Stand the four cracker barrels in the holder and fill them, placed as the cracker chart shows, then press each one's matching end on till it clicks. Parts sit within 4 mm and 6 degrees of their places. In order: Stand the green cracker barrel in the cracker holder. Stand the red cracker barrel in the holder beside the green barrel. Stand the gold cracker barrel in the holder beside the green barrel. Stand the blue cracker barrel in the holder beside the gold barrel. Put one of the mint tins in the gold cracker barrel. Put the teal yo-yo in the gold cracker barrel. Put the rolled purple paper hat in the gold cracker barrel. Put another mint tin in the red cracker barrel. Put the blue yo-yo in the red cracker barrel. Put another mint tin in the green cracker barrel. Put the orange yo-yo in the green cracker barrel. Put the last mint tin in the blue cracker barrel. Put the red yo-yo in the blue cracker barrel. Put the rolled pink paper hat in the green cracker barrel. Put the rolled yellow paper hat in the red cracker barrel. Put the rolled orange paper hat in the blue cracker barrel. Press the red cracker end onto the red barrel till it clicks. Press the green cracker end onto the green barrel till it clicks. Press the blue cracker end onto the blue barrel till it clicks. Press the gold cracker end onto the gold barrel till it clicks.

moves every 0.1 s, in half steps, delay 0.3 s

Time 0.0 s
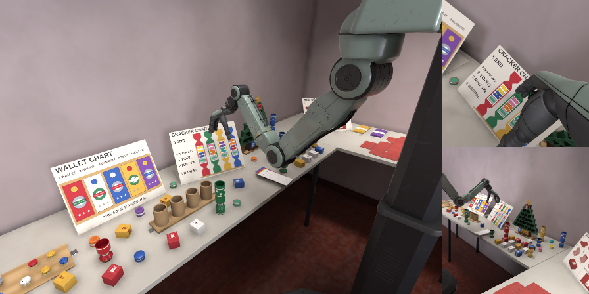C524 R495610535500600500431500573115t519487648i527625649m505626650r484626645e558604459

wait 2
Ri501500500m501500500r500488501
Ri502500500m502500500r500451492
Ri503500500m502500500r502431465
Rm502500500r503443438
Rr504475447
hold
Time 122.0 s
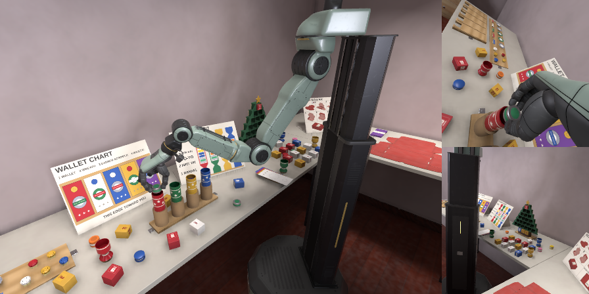C524 R431630443498599510401500485030t519530648i531578650m508580650r486552568e535608473

R498518498
R500516500
hold
hold
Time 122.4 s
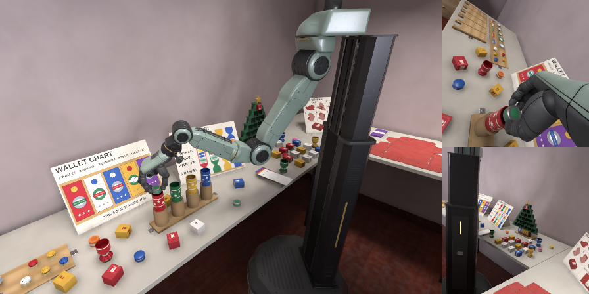C524 R431633443499599511401500485030t519530648i531578650m508580650r486552568e536608473

R500500500
hold
Rt501507499i499496499m500497499
Rt500502500i500499500m500499500
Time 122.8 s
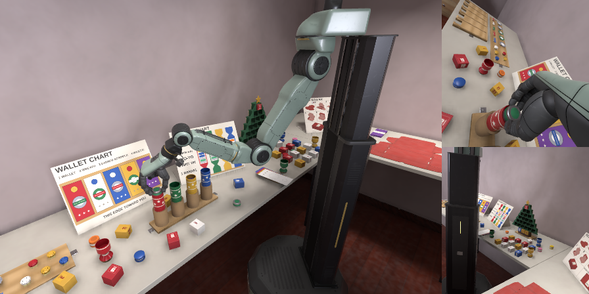C524 R431634443498599511401500485030t519530648i531578650m508580650r486552568e536608473

Rt500499500i500501500m500501500
hold
Ri500501500m500501500
Rt500499500i500501500m500501500
Rt500497500i500503500m500504500
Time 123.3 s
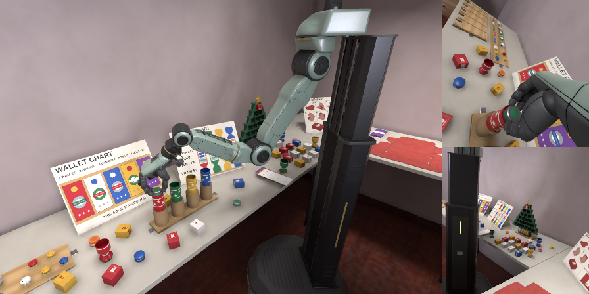C524 R431634443498599511401500485033t519528649i531579650m508581650r486552568e536608473

Rt500493500i500509500m500508500r500499503
Rt500493500i500511500m500509500r500498507
Rt500496500i500507500r500497508
Rt501500500m500502500r500499506
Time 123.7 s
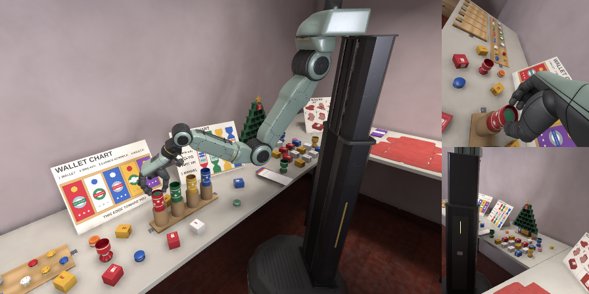C524 R431634443498599511401500485041t519525649i531584650m508585650r486551569e536608473

Rr500499505
hold
hold
R500496500
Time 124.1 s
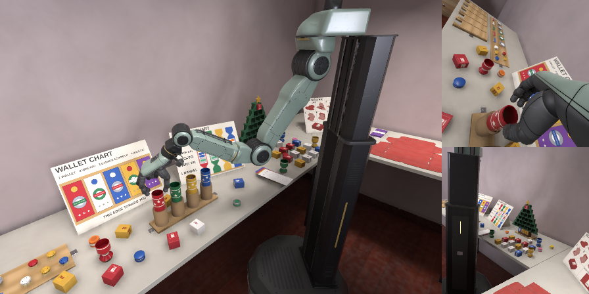C524 R431634443498599511401500485050t520521649i531591650m508591650r486549578e536608473

R497478496
R495460487498498500500
R486458460496494499500
R477468433495492497500
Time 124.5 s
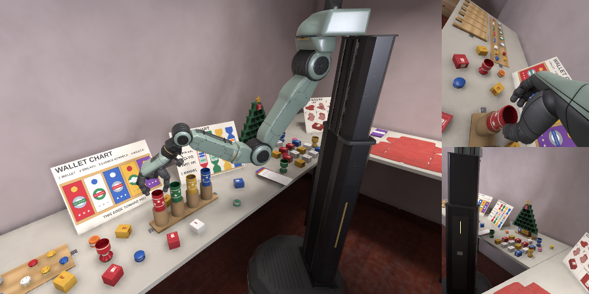C524 R430632443498599511401500485050t520522649i531591650m508591650r487548579e535608472

R474486411495490497500
R474504401494488499500
R479524402492488500500
R482540408492490500500
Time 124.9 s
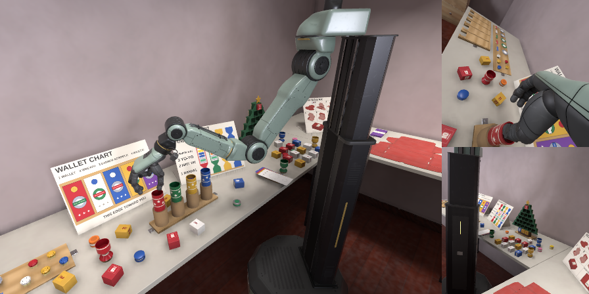C524 R426626429500600507402501480050t520522649i531591650m508591650r487548579e528601466

R488562419492492500500
R491580433494492501500
R494592450494494501500
R497596464
